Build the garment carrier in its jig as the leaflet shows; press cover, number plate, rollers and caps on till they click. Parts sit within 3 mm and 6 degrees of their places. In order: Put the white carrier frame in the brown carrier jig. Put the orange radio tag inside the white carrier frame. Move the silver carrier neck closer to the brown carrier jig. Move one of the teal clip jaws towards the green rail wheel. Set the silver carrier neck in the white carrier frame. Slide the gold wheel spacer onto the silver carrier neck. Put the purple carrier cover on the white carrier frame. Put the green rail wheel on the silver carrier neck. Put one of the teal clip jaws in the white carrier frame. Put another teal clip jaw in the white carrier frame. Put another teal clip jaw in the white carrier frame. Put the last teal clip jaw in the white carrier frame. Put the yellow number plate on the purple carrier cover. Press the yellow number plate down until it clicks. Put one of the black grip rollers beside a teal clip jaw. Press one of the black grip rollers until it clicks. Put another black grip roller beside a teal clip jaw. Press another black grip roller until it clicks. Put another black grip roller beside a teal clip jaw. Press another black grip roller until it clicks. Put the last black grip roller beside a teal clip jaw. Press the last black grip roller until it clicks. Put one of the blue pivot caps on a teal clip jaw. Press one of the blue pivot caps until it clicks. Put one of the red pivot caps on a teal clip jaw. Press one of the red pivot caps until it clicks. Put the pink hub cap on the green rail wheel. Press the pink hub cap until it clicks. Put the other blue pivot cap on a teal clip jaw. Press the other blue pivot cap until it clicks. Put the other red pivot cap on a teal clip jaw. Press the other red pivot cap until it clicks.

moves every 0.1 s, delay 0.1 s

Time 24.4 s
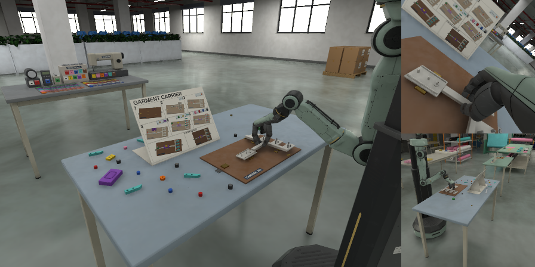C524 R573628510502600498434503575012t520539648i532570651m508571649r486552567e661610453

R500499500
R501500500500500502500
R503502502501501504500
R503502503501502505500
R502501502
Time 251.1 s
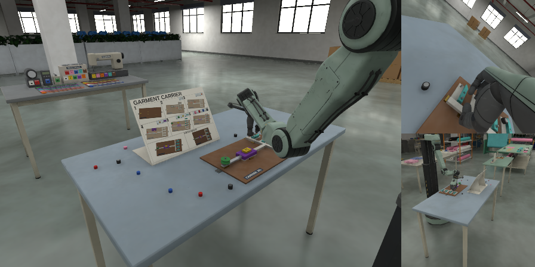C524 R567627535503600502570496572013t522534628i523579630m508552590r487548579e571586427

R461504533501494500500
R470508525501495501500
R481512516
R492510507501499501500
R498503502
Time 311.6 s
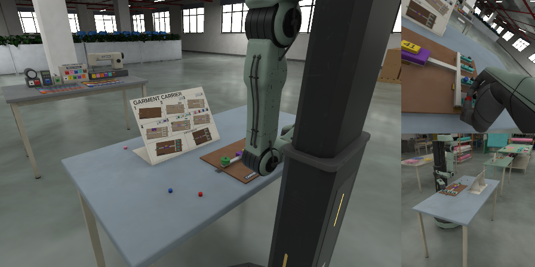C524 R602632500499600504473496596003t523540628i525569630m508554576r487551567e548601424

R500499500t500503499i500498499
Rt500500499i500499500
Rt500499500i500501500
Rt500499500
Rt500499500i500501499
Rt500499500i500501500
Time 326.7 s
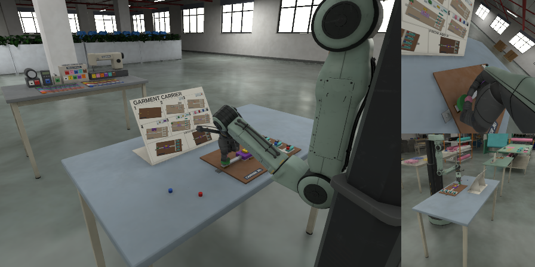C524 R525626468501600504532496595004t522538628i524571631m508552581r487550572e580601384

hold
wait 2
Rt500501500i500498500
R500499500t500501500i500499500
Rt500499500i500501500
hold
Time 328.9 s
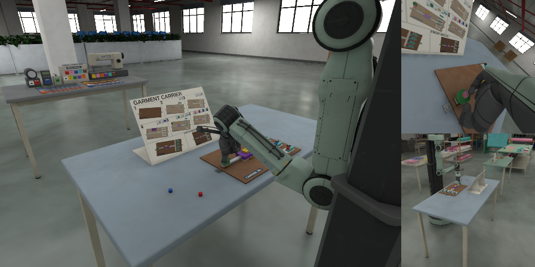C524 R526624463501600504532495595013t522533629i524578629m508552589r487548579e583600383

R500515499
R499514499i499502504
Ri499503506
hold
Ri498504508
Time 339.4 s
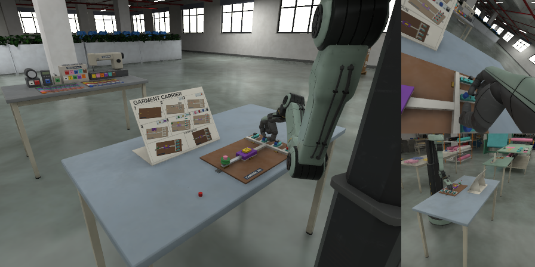C524 R582628521498600504472496596011t522535629i524578630m508553589r487548579e580598411

R500511500
R500513499
R500515498499500499500i499502503
R500515498i499502505
Ri498503506
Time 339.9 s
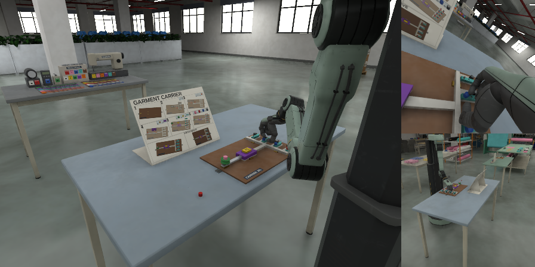C524 R582630522499600506472494596010t522535629i524576626m508553589r487548580e580598410

Ri498504507
Ri498505508
R500511497
R500498497i498506509
R498485497i498507508
R487484496i498506505
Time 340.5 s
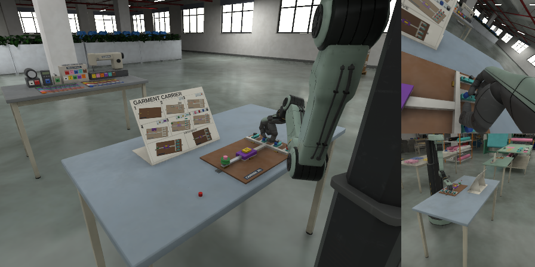C524 R582629521498600505472495596011t522535629i523577631m508553589r487548580e580598410

R473489492i500500498
R456495485500501500500i501497496
R444498479i501496495
R441499474500501500500
R443500471
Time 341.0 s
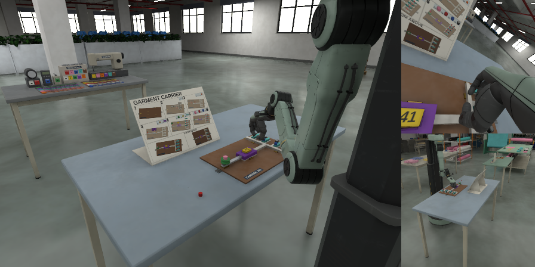C524 R564624515499600504473496596012t523535629i523579632m508553589r487548580e576600404

R446500469
R448500466499501501500
R452500464
R455500462
R459501461500500501500
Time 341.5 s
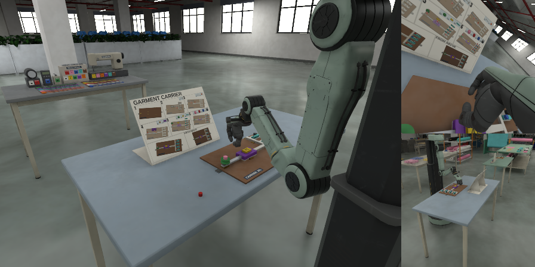C524 R534624496500600504475496597011t523535629i523578630m508553589r487548580e575601392

R463501460500501501500
R467500459
R469500458
R472501457499501500500
R475501456
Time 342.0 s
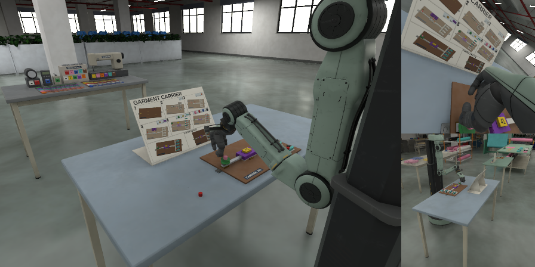C524 R514624474499600505477495597011t523535629i523578630m508553589r487548580e580601384

R478500456
R481500455498500501500
R484501455
R487501454499501500500
R489503454
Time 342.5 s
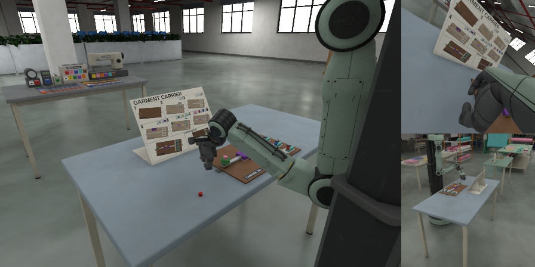C524 R502624449499600505478495597011t523535629i523578630m508553589r487548580e586600383

R492507454
R495511455498501500500
R498517465
R499523479
R500518491
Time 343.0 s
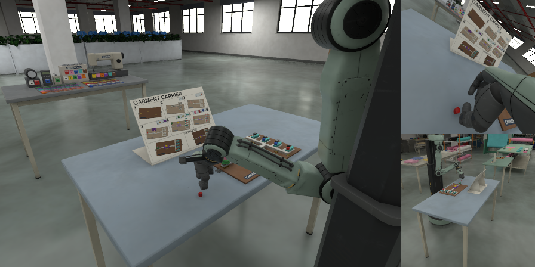C524 R499628425499600505480494598011t523535629i523578630m508553589r487548580e591600387

R500507497
hold
R500500500
hold
R500506500
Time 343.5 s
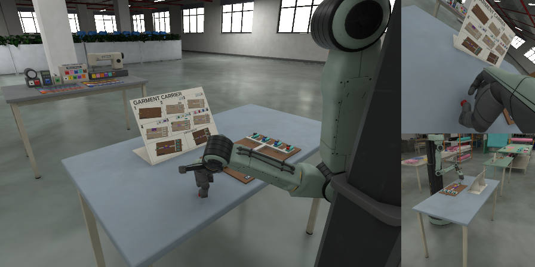C524 R499633422499600504480496598011t523535629i523578630m508553589r487548580e592600388

R500514500
R500514500
R500510500
R500505500
hold
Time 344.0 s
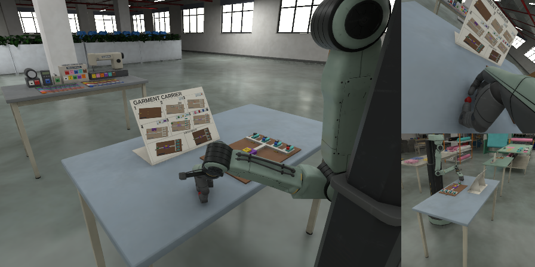C524 R499638422499600504480496598011t523535629i523578630m508553589r487548580e594599387

hold
Rt500501500i501497500
Rt500503500i501495500
Rt500503500
Rt500503500i500495500
Rt500503500i500495500
Ri500495500
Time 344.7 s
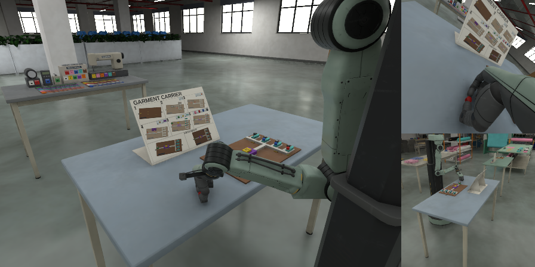C524 R499639422499600504480496598006t523538629i524573630m508553589r487548580e594599387

Rt500502500i501495500
Rt500499499i500499499r500500499
R500501500t500502498i501497498m500500497r500500497
Rt500504497m500500496r500500496
R500495501
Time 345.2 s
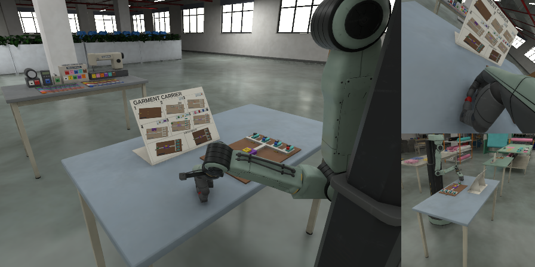C524 R499639422499600504480496598004t522538628i524569630m508553589r487549579e594599387

R501483502t500505499i500495498m500500496r500500497
R502473510m500500496r500500497
R506470526r500500497
R510473539500499499500t501505499i501495498m500500496r500500497
R513484544r500501497
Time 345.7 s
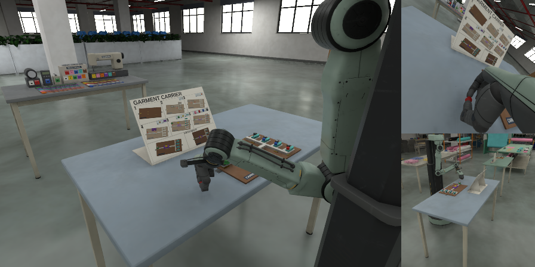C524 R500629428499600504480496598002t522539628i524568630m508553582r487549573e592600386

R514493545501499500500m500500496r500501497
R515498545
R515500544501499500500m500501497r500501497
R516500543
R518500544
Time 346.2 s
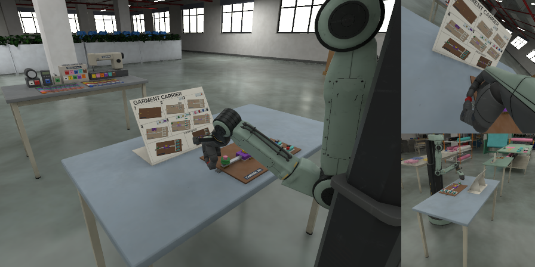C524 R508624452499600503478497597002t522539629i525569631m508553577r487550569e587600381

R520501544501500500500r499502499
R522501544501499500500
R524500545
R525500547
R528501549501499500500
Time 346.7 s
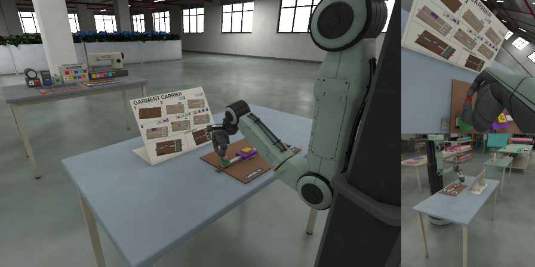C524 R519624477499600503476497597003t522539629i525569631m508554576r486552567e579601384

R532501550
R534501550
R536500549501499499500
R537500547
R538501546
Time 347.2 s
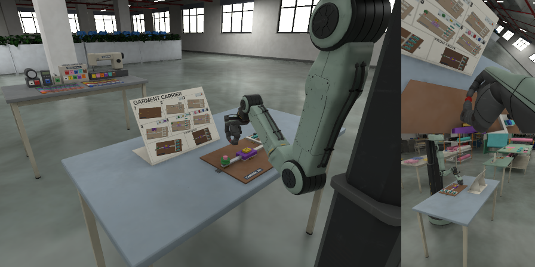C524 R537624504499600503474497597003t522539629i525569631m508554576r486552567e573600399

R540501545501500500500
R542501544501499500500
R543502542
R541505538
R531509527
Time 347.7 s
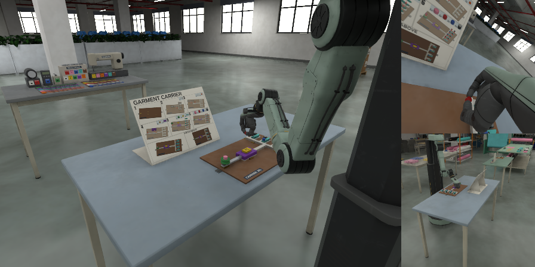C524 R559625529499600503473497596003t522539629i525569631m508554576r486552567e575596418

R518511515
R507507506501500499500
hold
hold
R499501500500500500500
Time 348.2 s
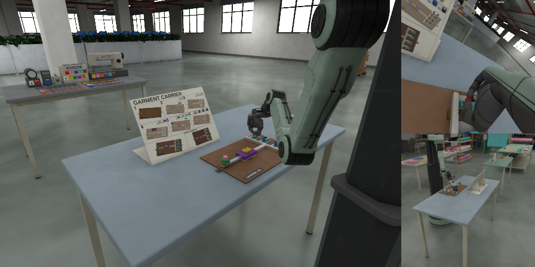C524 R569628537499600504472496596003t522539629i525569631m508554576r486552567e578594425

R500501500
R500501500
R500503499
R500505499
R500505500
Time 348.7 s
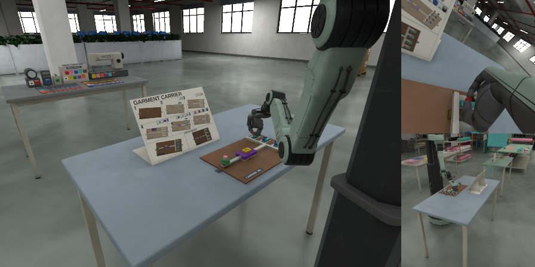C524 R569629537499600504472496596003t522539629i525569631m508554576r486552567e578594424

R500505500
R500506499
R500505499
hold
Rt502505498
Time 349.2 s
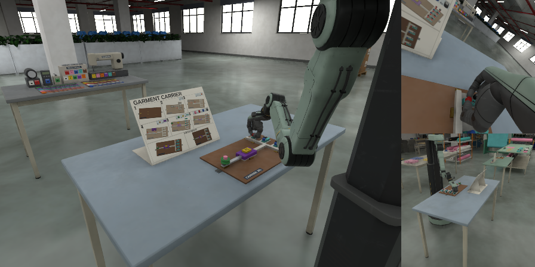C524 R569632537499600504472496596003t522539629i525568631m508554576r486552567e578595423

hold
hold
Rt501503499i501497499
R499499500t500501500i500499500
Rt499500500i500501500
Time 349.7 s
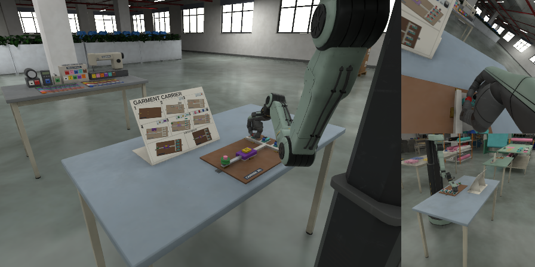C524 R569632537499600504472496596003t523539628i525569631m508554576r486552567e578595423

Rt499499500
Ri500501499
Rt500498500
Rt500496500i499504500
R500499500t500493501i499507500m500499505r500498504
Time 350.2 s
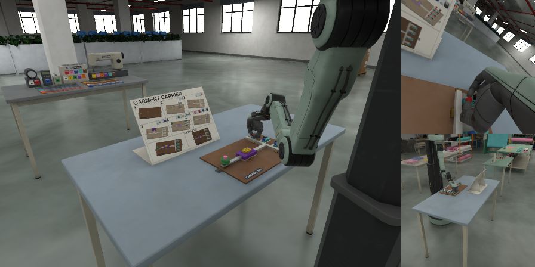C524 R569632537499600504472496596005t522538629i524570630m508554576r486552567e578595423

R500495500t500496500m500500507r501497508
R501491500t500500499m500500507r501497508
R501491499t500503499m500500507r501498507
R502492497t500502500m500499506r500499505
R506496492m500499505
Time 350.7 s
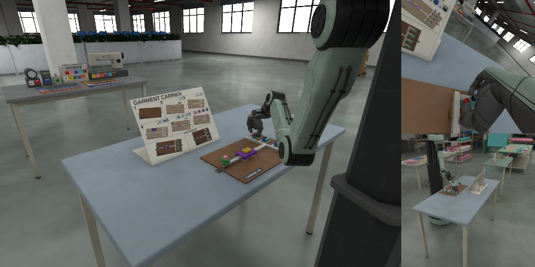C524 R569629537499600504472496596012t522534628i523577630m508554584r487549576e578594424

R509500488
R507503491r500500501
R502505497
R500508501
R500511501
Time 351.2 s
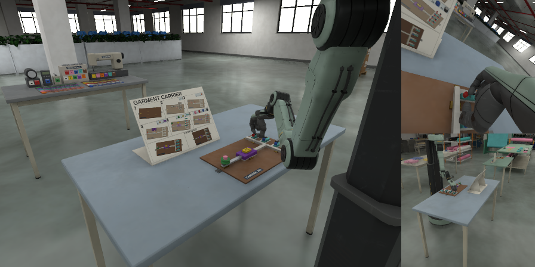C524 R572629533499600504472496596011t522535629i523577630m508552589r487548579e579596421

R500514499
R500516498i499503503
Ri499504505
R499514497
Ri498505507
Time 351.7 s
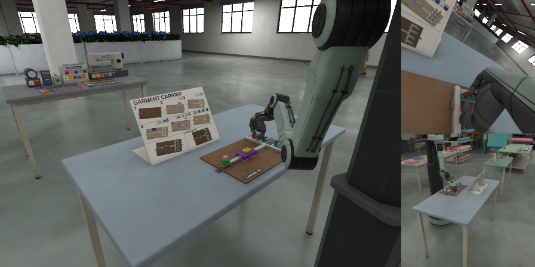C524 R572630534498600506472494596010t522535629i524575626m508552589r487548580e579596420

Ri498506508
R500511497t500497500i497510508
R500498497t500494500i497515508
R500483498t500491501i496521507
R501473499t499489502i496524504
R506470495499502500500t496489507i498511504
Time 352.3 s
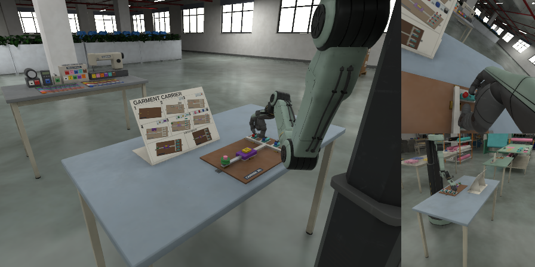C524 R572627533499600504472496596022t522529629i521588634m508552589r487548580e579596421

R522477481499507500500t497491508i499502505
R537483467499511500500t497495507i500496505
R540483463498512500500i500496502
R538479465498512499500
R536471468498511499500t501500501
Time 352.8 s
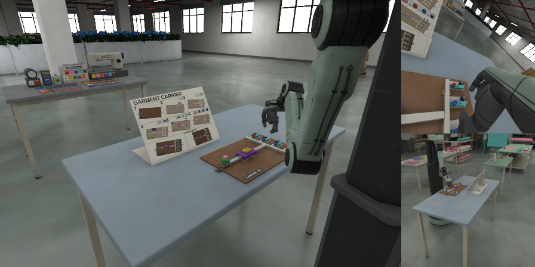C524 R585614521499600503486497599038t518517638i520597640m508553589r487548580e581597415

R535466469498510500500t501499500
R538471466498511500500
R540481464498512500500
R533493470498510500500
R522501480498507499500
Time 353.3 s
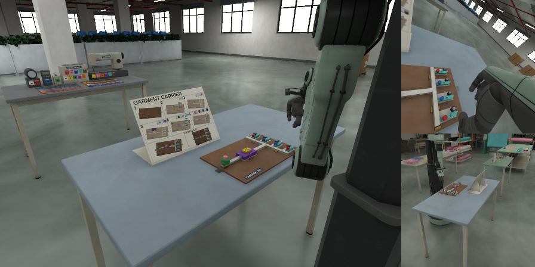C524 R606599502499600502508498600039t519516639i520596640m508553589r487548580e585598410

R511503490
hold
R500500500499500500500
hold
hold
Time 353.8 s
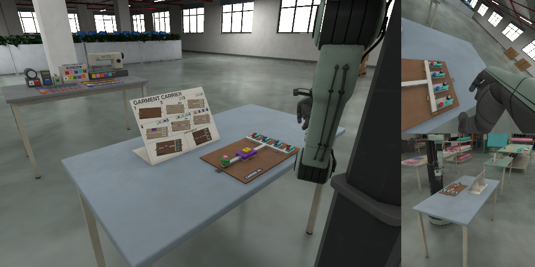C524 R612600497500600500514500599039t519516639i520596640m508553589r487548580e585599407

R500500500
hold
hold
hold
hold
